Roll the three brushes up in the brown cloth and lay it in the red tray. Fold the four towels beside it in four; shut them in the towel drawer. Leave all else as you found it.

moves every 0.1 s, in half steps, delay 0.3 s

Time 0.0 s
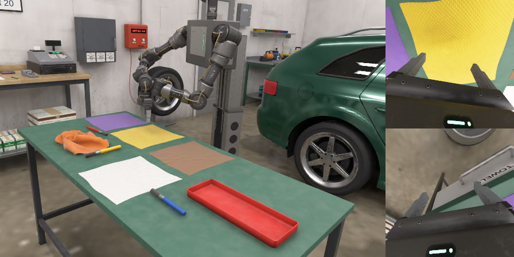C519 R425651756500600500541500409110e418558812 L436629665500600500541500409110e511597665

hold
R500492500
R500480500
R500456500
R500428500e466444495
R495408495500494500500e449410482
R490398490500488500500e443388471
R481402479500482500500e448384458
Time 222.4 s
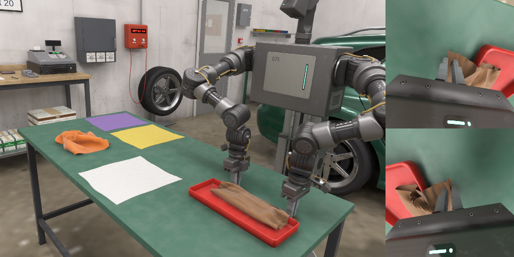C519 R548650514504600496573500569011e502554550 L589650470496600504427500431011e633551434

hold
hold
R500498500 L500500500
R500496500 L500496500500500502500
R500488500496500499500 L500490502501500504500
R503482503494500499500 L503482503501500506500
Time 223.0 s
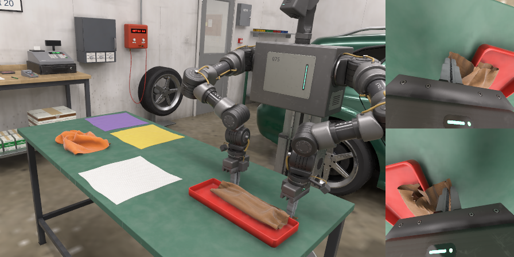C519 R547650513504600496573500569006e502554550 L588650469497600504427500431002e633551434

R506476507490500502500 L506478507500500508500
R508476509488500503500 L508476509499500513500
R508476509486500503500e491482504 L510476508497500513500
R508476507489500504500e492480502 L510474506497500513500e531484491
R506474507489498504500 L507474505497500513500
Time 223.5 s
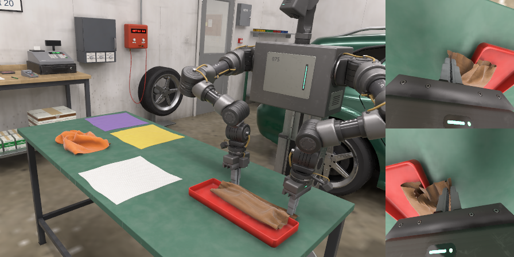C519 R548646514503600491573504569006e501552551 L589646470492600504427497431002e636550433

R503472505486498503500 L505472503497500515500
R501472504486498503500 L502472502497502513500
R500470502486500503500 L500470502497502513500
R500472500486500503500 L500472500499502513500
R498472500488500503500 L502472498499502513500
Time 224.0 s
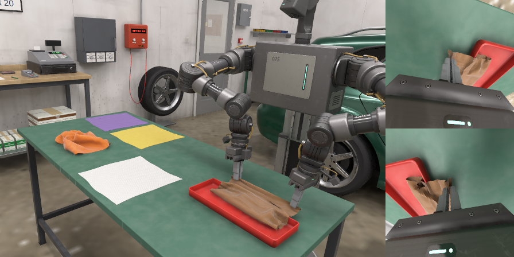C519 R549640515501598480572513568006e498548552 L591640471480598501428487431002e644547432

R498472498490498502500 L500472498501502512500
R495470497490498500500 L497470497500502510500
R495472497489498498500 L497472497502500510500
R496472499491498498500 L497472497502502508500
R498474500493498497500 L498474498504502507500
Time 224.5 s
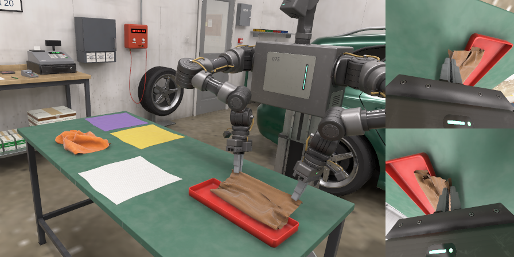C519 R549632515499595470571522567006e496544554 L591632471470595501429478433002e654544430

R500476500495498497500 L500476500503502505500
R500484500 L500484500503500503500
R498490500498500498500 L500490500502500502500
hold
hold
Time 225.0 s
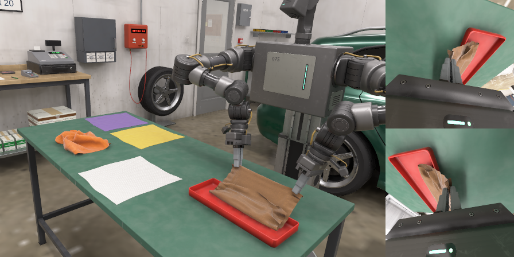C519 R548626514501594465570524567006e493541557 L590627470465593503430476433002e660542430

hold
R500498500502500498500 L502498500502500500500
R500496500505500495500 L502496498503500497500
R498494500508500490500 L500494498509500492500
R498492498512500487500 L498492498512500487500
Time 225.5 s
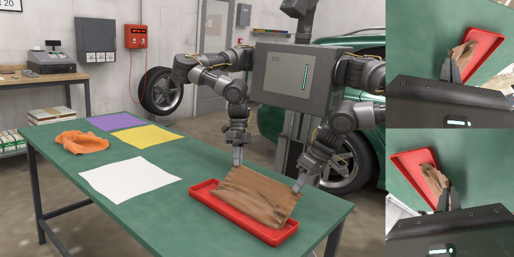C519 R548626514502593464571524567006e492541558 L590626470464593504430476433002e660541430

R495492497515500483500 L495490497517500484500
R495490497518500478500e479490525 L495488495521500481500
R495488497519500475500 L495488495522500479500e473474498
R493488495520500477500 L495490495522500479500
R493488495520500477500 L495490495522500479500
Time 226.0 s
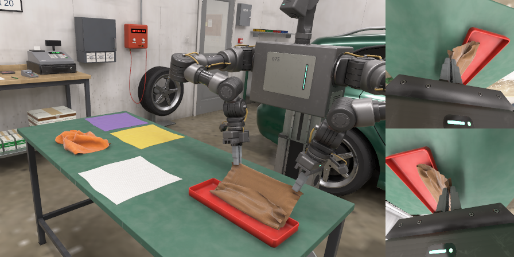C519 R548624514514596474573508568006e488540562 L589624470474595515428491431002e657538430

R492488493519500475500 L495490495522500479500
R492490493519500475500 L494490493522500479500
R493490495520500477500 L494490493522500479500
R495492495518500480500 L494492493521500481500
R495494497515500484500 L495494495517500484500
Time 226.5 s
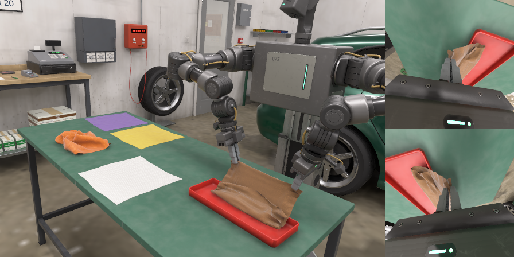C519 R546622513531594488572485568006e486539565 L588622469489594531428514432002e651535430

R497496497510500490500 L497496497512500489500
R498496498507500492500 L500496498507500492500
hold
hold
L500500500
